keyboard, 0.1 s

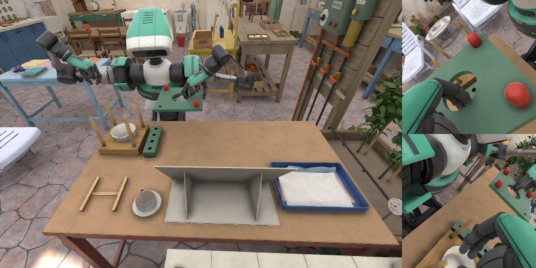R -536 371 875, 0 100 1, 99 0 16, 14, tips 15 32 125, 23 61 125, 6 62 126, -10 40 66, -22 39 60. L -38 428 796, -2 100 1, 100 2 -2, 57, tips 15 -11 124, 23 -84 126, 7 -84 125, -10 -42 56, -22 -42 51. Base. Camera 696, -2 63 77, 100 3 0

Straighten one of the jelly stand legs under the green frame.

R> x1 L> d14 x15
